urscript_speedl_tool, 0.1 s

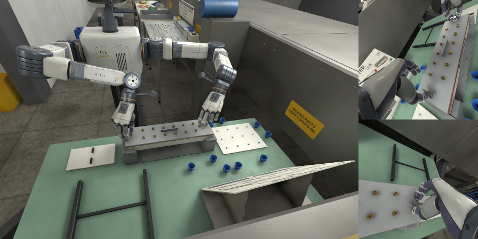R -190 557 542, 0 100 0, -28 0 -96, 25, tips 15 27 124, 24 66 125, 6 67 125, -10 41 64, -22 40 58. L 145 525 603, -5 100 -9, 49 10 87, 60, tips 15 -9 124, 24 -84 125, 6 -84 125, -10 -40 66, -21 -39 60. Base. Camera 690, 3 65 76, 100 -5 0

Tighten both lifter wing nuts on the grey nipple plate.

speedl(in_tool([0.000, 0.000, 0.000, 0.00, 0.00, 0.00]), a=5) # right
rq_move(191) # right
set_thumb([0.000, 0.000, 0.000]) # right
set_index([0.000, 0.000, 0.000]) # right
set_middle([0.000, 0.000, 0.000]) # right
set_ring([0.000, 0.001, 0.018]) # right
set_little([0.000, 0.000, 0.000]) # right
speedl(in_tool([0.000, 0.000, 0.000, 0.00, 0.00, 0.00]), a=5) # left
rq_move(96) # left
set_thumb([0.000, 0.000, 0.000]) # left
set_index([0.000, 0.000, 0.000]) # left
set_middle([0.000, 0.000, 0.000]) # left
set_ring([0.000, 0.000, 0.000]) # left
set_little([0.000, 0.000, 0.000]) # left
set_base([0.000, 0.000, 0.00])
